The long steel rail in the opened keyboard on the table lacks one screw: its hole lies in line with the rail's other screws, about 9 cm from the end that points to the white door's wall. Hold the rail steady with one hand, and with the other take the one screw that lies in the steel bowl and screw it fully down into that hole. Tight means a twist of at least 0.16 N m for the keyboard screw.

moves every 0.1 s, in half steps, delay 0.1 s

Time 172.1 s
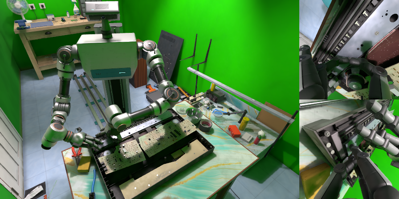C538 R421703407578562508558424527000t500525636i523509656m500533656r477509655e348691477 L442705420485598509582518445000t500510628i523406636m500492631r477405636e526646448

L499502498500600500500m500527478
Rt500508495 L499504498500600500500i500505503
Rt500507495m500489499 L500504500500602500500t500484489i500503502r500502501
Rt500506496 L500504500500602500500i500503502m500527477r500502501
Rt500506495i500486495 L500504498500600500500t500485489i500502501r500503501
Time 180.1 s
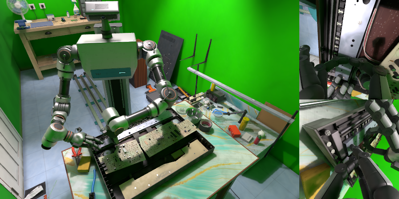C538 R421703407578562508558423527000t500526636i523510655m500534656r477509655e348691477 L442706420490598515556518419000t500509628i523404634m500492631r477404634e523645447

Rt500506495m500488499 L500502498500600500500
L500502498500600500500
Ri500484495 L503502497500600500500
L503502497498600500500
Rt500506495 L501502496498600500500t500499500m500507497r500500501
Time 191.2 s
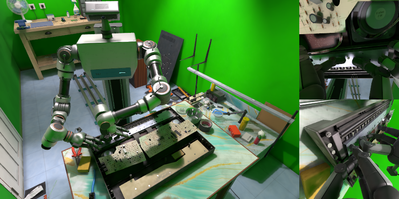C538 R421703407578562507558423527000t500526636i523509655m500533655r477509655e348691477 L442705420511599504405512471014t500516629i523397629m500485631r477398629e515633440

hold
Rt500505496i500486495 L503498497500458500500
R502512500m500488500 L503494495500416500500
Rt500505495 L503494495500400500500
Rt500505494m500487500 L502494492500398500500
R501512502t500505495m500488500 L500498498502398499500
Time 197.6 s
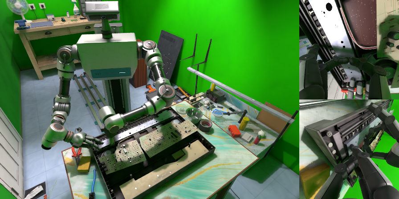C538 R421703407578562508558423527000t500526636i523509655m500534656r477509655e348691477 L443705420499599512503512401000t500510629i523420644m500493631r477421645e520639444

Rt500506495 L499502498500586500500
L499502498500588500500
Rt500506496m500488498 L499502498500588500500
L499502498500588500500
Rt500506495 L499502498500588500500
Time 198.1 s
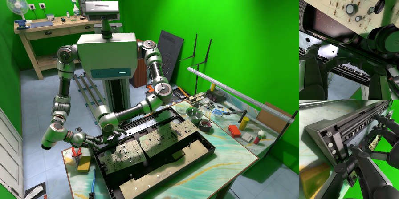C538 R421703407578562508558423527000t500526636i523509655m500533655r477509655e348691477 L444705420509599508424512437000t500510629i523419644m500493631r477421645e516634441

Rm500489499 L499502498500568500500
Rm500488500 L499502498502532500500
Rt500505495
L500502498500500500500
Ri500479492
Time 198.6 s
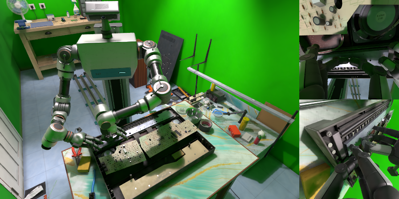C538 R421703407578562508558423527000t500526635i523509655m500534656r477509655e348691477 L443705420512599504405512471000t500510629i523420644m500493631r477420644e515632440

hold
Rm500488499 Lt500491494m500516490
Lt500500499m500501500r500499500
Lt500501500m500499500r500499500
Lt500502500m500498500r500501500
Lt500503500m500497500r500501500
Rt500506496 Lt500504500m500496500
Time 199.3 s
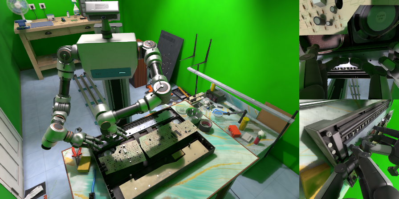C538 R421703407578562508558423527000t500526635i523509655m500534656r477509655e348691477 L443705420512599504405512470000t500510629i523420644m500492631r477419644e515632440

Lt500506500i500491495m500493500r500495497
Lt500504500i500486492m500495500r500489494
Li500486492r500483489
Rt500505495i500480493 Li500489492
Lm500500499r500490492
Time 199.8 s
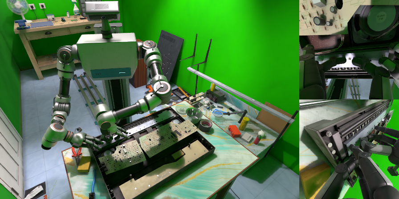C538 R421703407578562508558423527000t500527636i523509655m500534656r477509655e348691477 L444705420512599504405512470013t500516629i523406636m500486631r477407637e515632440

Rt500505494m500488500 Li500495496r500493494
Rt500505495
Rm500488499
Li500496496
Li500496496
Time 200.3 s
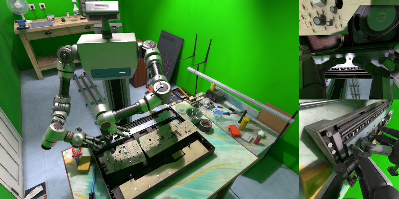C538 R421703407578562508558423527000t500526636i523509655m500534656r477509655e348691477 L444705420512599504405512470013t500516629i523401633m500486630r477398629e515632440

hold
Rm500488499 L499500498500478500500
L500496498500438500500
L500494498500410500500
Rm500487499 L501496496500400500500
Rm500488499 L500500498502398500500
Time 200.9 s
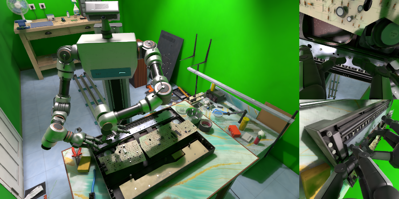C538 R421703407578562508558423527000t500526636i523509655m500533655r477509655e348691477 L443704420508599508430512429012t500516629i523402633m500486630r477398629e516634441

Rm500488500 L500500498502400500500
Ri500479493 L502500499500400500500
Rm500488500 L500502498500400500500
Rm500488499 L500502500500400500500
Rm500488499 L500500498500400500500
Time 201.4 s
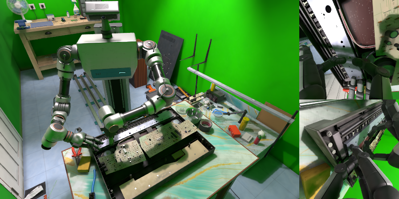C538 R421703407578562508558423527000t500526636i523509655m500534656r477509655e348691477 L443704420497599512517512402012t500516629i523402633m500486630r477398629e521639444

L502502500500400500500
L502504500502400500500
Rm500488499 L500506500502400500500
L500508500500400500500e512528517
L499506498500424500500
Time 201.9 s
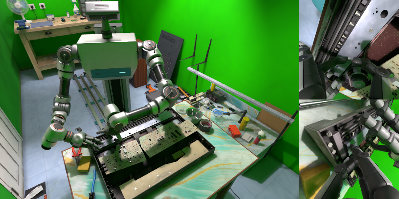C538 R421703407578562508558423527000t500526636i523509656m500534656r477509655e348691477 L443704420489599504593512466012t500516629i523402633m500486630r477398629e527646449

L499504498500464500500
Rt500506496m500488498 L500504500
hold
hold
Rm500488499
Rt500505495
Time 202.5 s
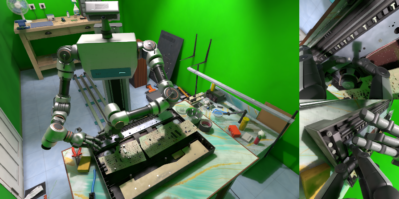C538 R421703407578562508558423527000t500527636i523509656m500534655r477509655e348691477 L443705420488599502597512481012t500516629i523402633m500486630r477398629e527647449

Lt500495500m500505500
Rm500487500
Lt500495500m500505500
Lt500496500m500505500
Rm500488499 Lt500496500m500505500
Lt500496500m500505500
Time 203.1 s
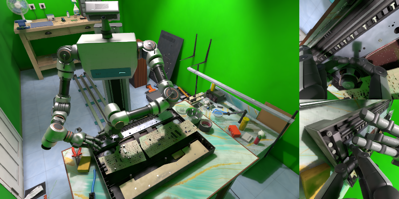C538 R421703407578562508558423527000t500526636i523509656m500534656r477509655e348691477 L443705420488599502597512481000t500510629i523402633m500492631r477398629e527647449

Rm500488499 Lt500496500m500500499
Rm500488499 Lt500497497i500496497m500506496r500501501
Lt500491492i500499499m500516488r500505504
Lt500486488i500503502m500525480r500506505
Rt500505496 Lt500484487i500507505m500527478r500506505
Li500506505r500506505
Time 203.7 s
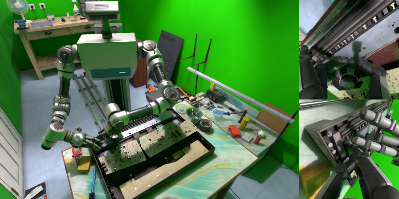C538 R421703407578562508558423527000t500526635i523509656m500534656r477509655e348691477 L443705420488599502597512481000t500509629i523403634m500492631r477403634e527647449

Li500507505r500507505
Li500507504r500507505
L500502498500518500500i500506504r500507504
L500502498500554500500i500507504r500507504
Rt500505495 L499502496500580500500i500507504r500507504
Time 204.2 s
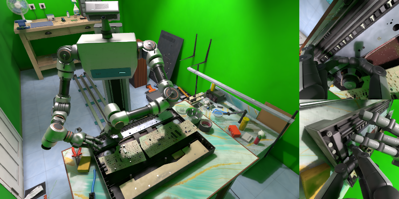C538 R421703407578562508558423527000t500526636i523509656m500534656r477509655e348691477 L443705420488599503595512470000t500509629i523412640m500492631r477412640e527647449

L499502496502586500500r500507504
Rm500488500 L499502496500588500500i500505502r500506503
Ri500479492 L499502498500588500500
L499502498500588500500i500504502m500527477r500503501
Rm500488499 L499502498500588500500
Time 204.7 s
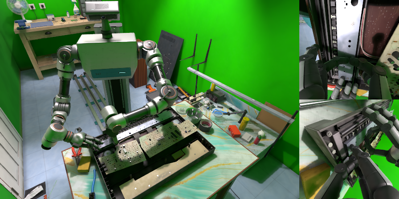C538 R421703407578562508558423527000t500526636i523509655m500534656r477509655e348691477 L443705420495599511535512407000t500509629i523420644m500492631r477421644e523642445

Rt500506495 L499502498500588500500
L499502498500588500500
L499502498500588500500
L499502498500586500500
Ri500480493m500488499 L499502498500586500500
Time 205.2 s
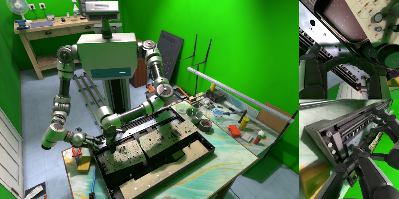C538 R421703407578562508558423527000t500526636i523509655m500534656r477509655e348691477 L443705420504599511463512408000t500509629i523422645m500492631r477422645e519638443

L500502498500588500500
Rt500506496 L500502498500588500500
Rm500488498 L499502498500588500500
Rt500506495i500479493m500489499 L500502498500568500500
L500502498500532500500
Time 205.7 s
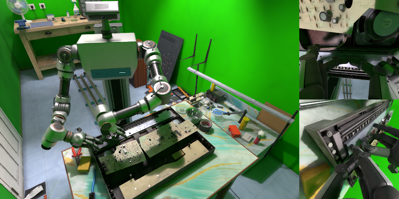C538 R421703407578562508558423527000t500527636i523509655m500534655r477509655e348691477 L443705420511599504406512467000t500509629i523422645m500492631r477421645e515632440

Rt500505495 L500502498500508500500
Rt500505495
hold
Lt500491494m500516490
Lt500501500m500501500r500501500
Lm500499500r500500501
